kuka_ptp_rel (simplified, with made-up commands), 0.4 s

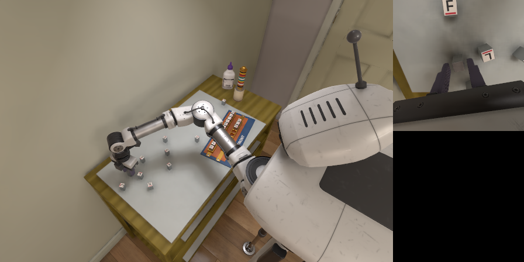R joints 23 104 -99 88 104 -81 141, 772 201 47, 1 0 -100, -98 -21 -1, 33. Torso joints 687. Base. Camera 198 423 967, 40 -51 -76, -78 -63 1

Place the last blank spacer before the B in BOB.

PTP_REL {A1 -0.08, A2 -0.28, A3 -0.20, A4 -0.15, A5 -0.25, A6 0.16, A7 -0.03}
GRIP(0.5)
